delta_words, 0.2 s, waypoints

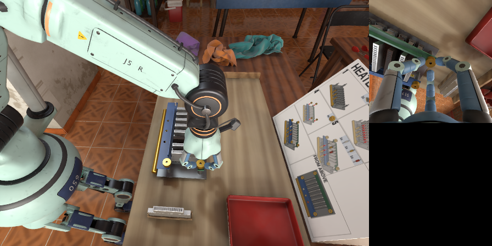R 30 465 244, 0 100 0, -9 0 -100, 26, tips 0 -21 146, 18 10 146, -18 11 146. Base. Camera 566, -3 77 64, 100 3 0

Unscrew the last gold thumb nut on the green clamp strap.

R right 0 cw 48 close 1t500500500i499501500m500500500 B500500500
